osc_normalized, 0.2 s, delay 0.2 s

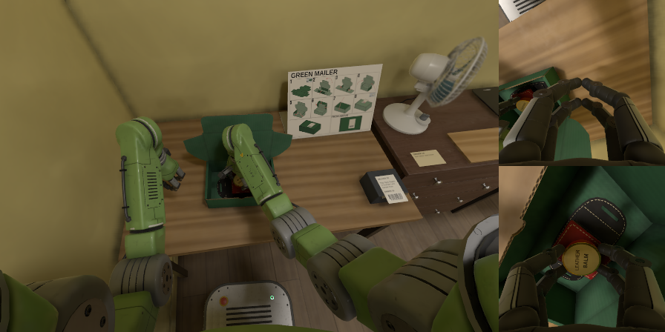R 531 3 65, 1 0 -100, 77 64 0, 48, tips 19 -32 146, 18 32 146, -18 31 146, -18 -32 147. L 468 228 184, 8 1 -100, 35 94 4, 0, tips 18 6 147, 18 -8 147, -18 -7 147, -18 7 147. Base. Camera 104 -4 817, 54 -3 -84, -6 -100 0

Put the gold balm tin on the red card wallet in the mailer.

[-0.006, -0.029, 0.191, 0.009, 0.003, 0.069, -0.03, 0.000, 0.004, 0.006, 0.000, 0.006, 0.000, 0.000, 0.006, 0.000, 0.000, -0.007, 0.000, 0.082, -0.125, 0.154, 0.030, -0.072, -0.227, 1.00, 0.000, 0.020, 0.013, 0.000, -0.029, 0.020, 0.000, -0.033, 0.023, 0.000, 0.031, 0.023, 0.000, 0.000, 0.000]
